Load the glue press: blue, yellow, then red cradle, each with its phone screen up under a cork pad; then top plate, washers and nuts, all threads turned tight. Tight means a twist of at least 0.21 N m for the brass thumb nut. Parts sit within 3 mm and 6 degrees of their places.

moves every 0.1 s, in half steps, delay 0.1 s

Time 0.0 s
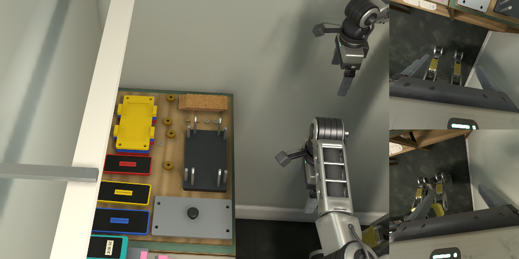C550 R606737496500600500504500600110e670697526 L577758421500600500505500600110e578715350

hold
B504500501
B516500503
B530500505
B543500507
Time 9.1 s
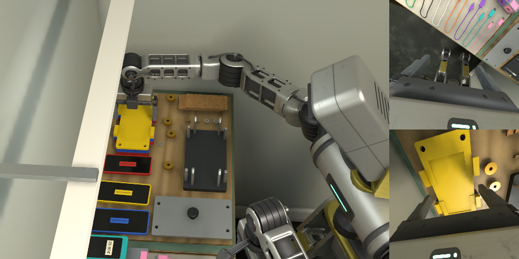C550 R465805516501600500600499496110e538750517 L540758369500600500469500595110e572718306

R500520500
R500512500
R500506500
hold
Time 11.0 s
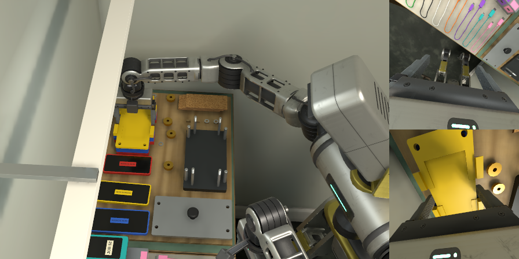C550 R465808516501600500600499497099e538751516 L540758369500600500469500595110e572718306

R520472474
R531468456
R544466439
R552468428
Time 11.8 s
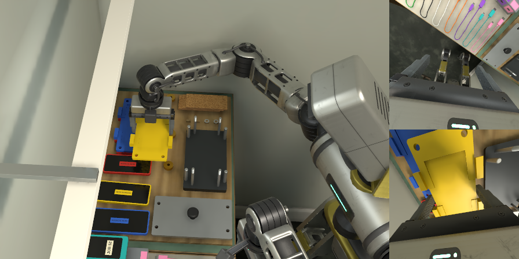C550 R482795494500600500600500496099e547747524 L540758369500600500469500595110e572718306

R558478418
R558478416
R558480416498500500500
R558482416
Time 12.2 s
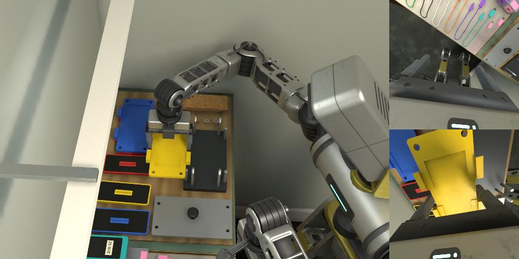C550 R495790476500600500600500496099e547747525 L540758369500600500469500595110e572718306

R558484416e472500481
R558486416
R558490416
R558494418
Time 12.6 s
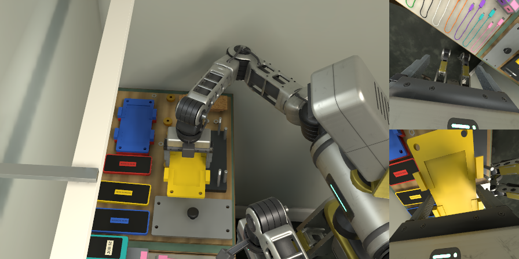C550 R508787457500600500600500496099e541747520 L540758369500600500469500595110e572718306

R558500418
R558508418
R556522419e452514436
R554536425e458506436
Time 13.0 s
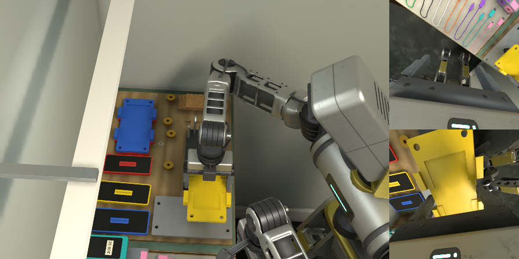C550 R521787439500600500600500496099e530751509 L540758369500600500469500595110e572718306

R542550442e471514450
R529560460
R516554479
R506542491
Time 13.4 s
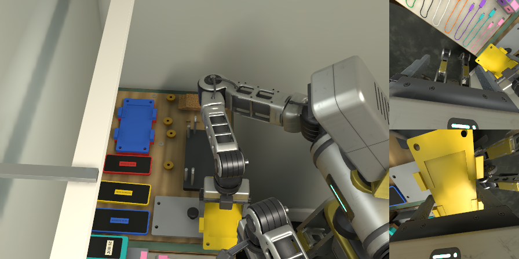C550 R531798426500600500600500496099e523755497 L540758369500600500469500595110e572718306

R502526498
R500514500
hold
hold
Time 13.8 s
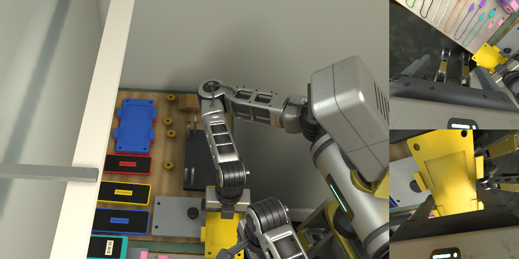C550 R532805425500600499600500496099e524758496 L540758369500600500469500595110e572718306

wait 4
R500500500
hold
hold
R498510500
R498520498502502502500
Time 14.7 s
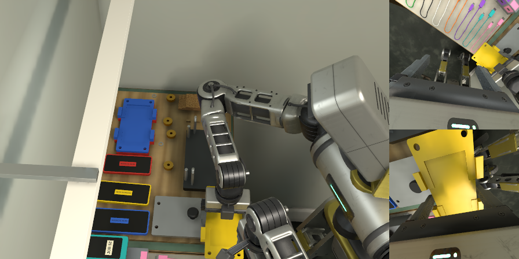C550 R532805425500600499600500496099e524758496 L540758369500600500469500595110e572718306

R498530498
R500534500500500500500
R500526500
R500514500
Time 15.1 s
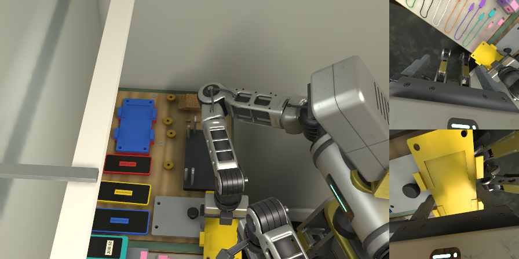C550 R531812424500600500600500496099e524761496 L540758369500600500469500595110e572718306

R502506500
R500502500500500500511
hold
hold
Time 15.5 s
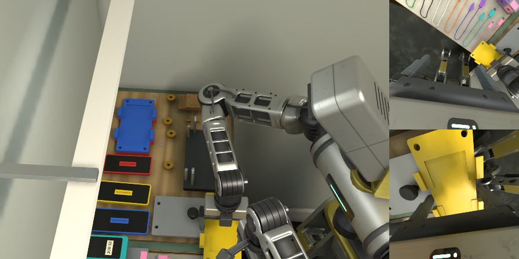C550 R531813424500600500600500496110e525762496 L540758369500600500469500595110e572718306

hold
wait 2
R500490500
R500480500
R500468500
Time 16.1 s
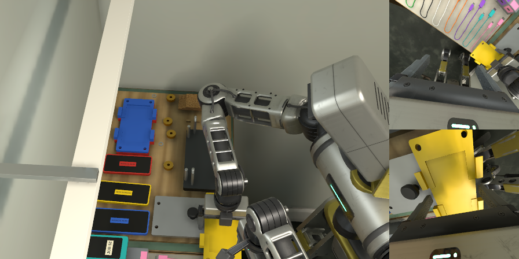C550 R531811424500600500600500496110e525762496 L540758369500600500469500595110e572718306

R500462502
R497468505
R492480512
R481484528
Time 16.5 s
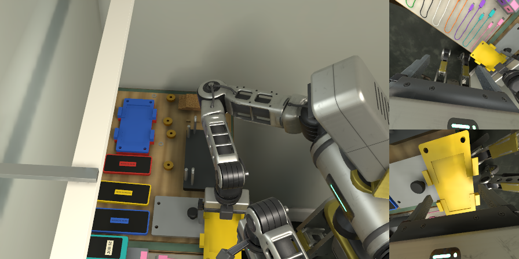C550 R531805425500600500600500496110e524759496 L540758369500600500469500595110e572718306

R468484546
R453486565
R443490577
R440494584
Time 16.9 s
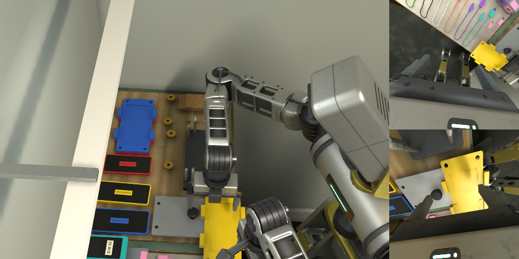C550 R522801437500600500600500496110e529755506 L540758369500600500469500595110e572718306

R440494586
R438496586
R438498586
R440498584
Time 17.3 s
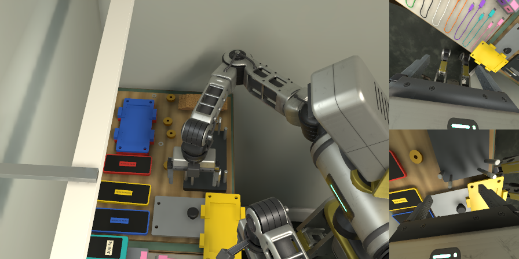C550 R509800456500600500600500496110e540750519 L540758369500600500469500595110e572718306

R440498584
R438498586
R438500586
R438500584
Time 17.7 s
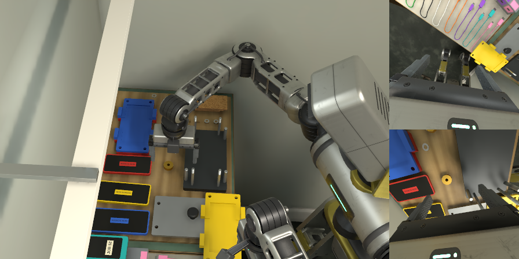C550 R495800475500600500600500496110e547747525 L540758369500600500469500595110e572718306

R438500584
R440500586
R440500586
R438500584e477496486
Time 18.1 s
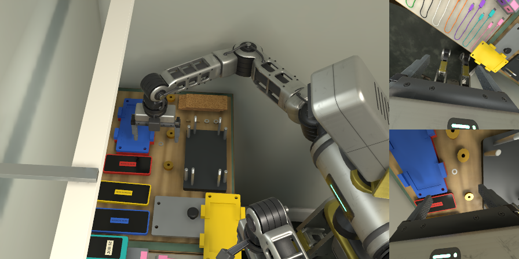C550 R481800494500600500600500496110e547747525 L540758369500600500469500595110e572718306

R439502580
R448502570
R458504558
R471504540
